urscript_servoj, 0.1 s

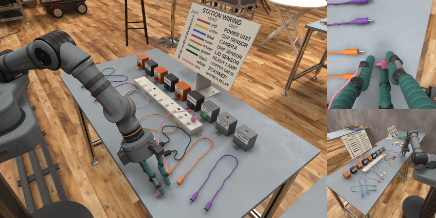R joints -61 120 60 77 -22 17 166, 424 -381 27, 19 -45 -87, -58 -77 28, 29. Torso joints 757. Base. Camera 178 -742 694, 45 64 -62, 82 -57 0
servoj([-1.0718, 2.0957, 1.0404, 1.3435, -0.3809, 0.3041, 2.8970])
rq_move(198)
set_torso([0.757])
set_base([0.000, 0.000, 0.0000])

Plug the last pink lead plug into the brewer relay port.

servoj([-1.0751, 2.0995, 1.0472, 1.3389, -0.3884, 0.2961, 2.9085])
rq_move(255)
set_base([0.000, 0.000, -0.0002])
